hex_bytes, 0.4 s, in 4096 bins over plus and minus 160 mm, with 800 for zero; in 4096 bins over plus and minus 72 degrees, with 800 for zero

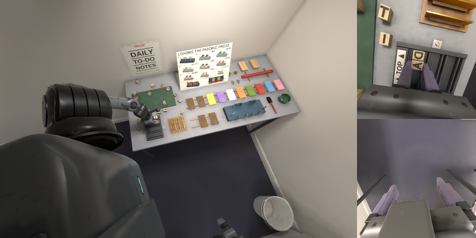R 219 783 -265, 0 100 0, 41 0 -91, 94. L -184 942 345, 19 98 4, 23 -1 -97, 25. Base. Head 66 69. Camera 1783, 0 93 36, 100 0 0

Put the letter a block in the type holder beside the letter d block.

8008008008008008000007F87FB85C800800800DA9800800800800800
